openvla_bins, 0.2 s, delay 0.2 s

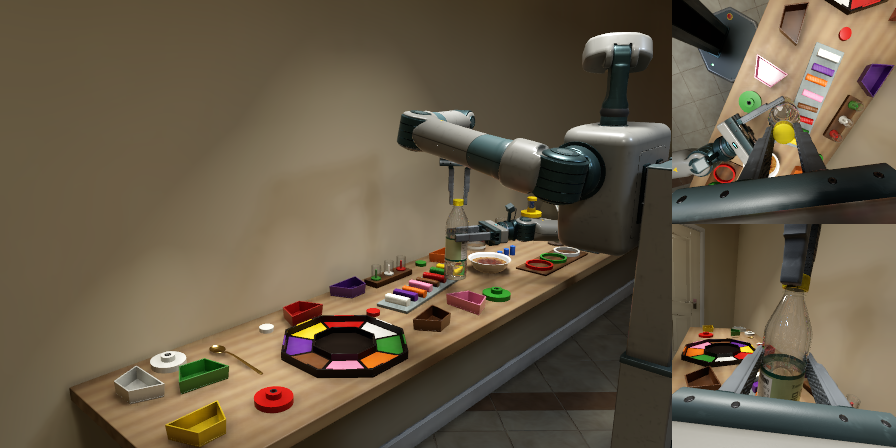R 393 36 2023, -97 7 -21, -22 -25 94, 66. L 402 -77 1995, 2 96 26, -99 -3 15, 33. Base. Camera 764, -1 -97 -26

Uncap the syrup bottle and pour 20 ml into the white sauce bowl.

128 128 128 128 141 131 123 128 128 128 126 49 107 1 128 128 128
